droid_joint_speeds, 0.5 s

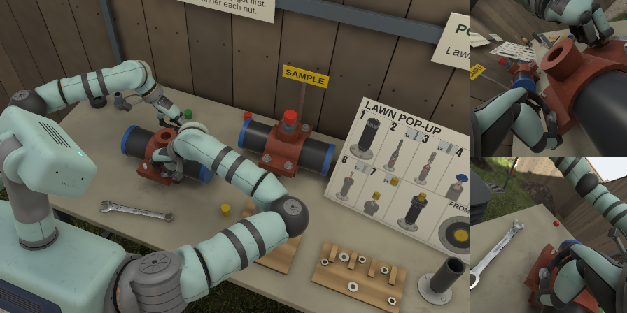R joints 84 58 -57 118 113 -72 12, 451 -42 77, 0 0 -100, 11 99 0, 11, tips 14 23 91, 15 54 92, 5 38 53. L joints 97 41 -68 71 132 -75 -21, 609 17 75, 1 0 -100, -6 100 0, 11, tips 14 -23 91, 15 -55 91, 5 -38 53. Torso joints 146. Base. Camera -134 -494 1018, 59 24 -77, 38 -93 -1

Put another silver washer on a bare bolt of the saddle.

[-0.01, 0.00, 0.00, 0.00, -0.01, 0.00, 0.00, 1.00, 0.000, -0.007, 0.004, -0.001, 0.006, 0.003, 0.000, 0.000, 0.000, -0.01, 0.00, 0.00, 0.00, -0.01, 0.01, -0.01, 1.00, -0.001, 0.008, 0.004, -0.001, -0.007, 0.004, 0.000, 0.000, 0.000, 0.000, 0.000, 0.000, 0.000]
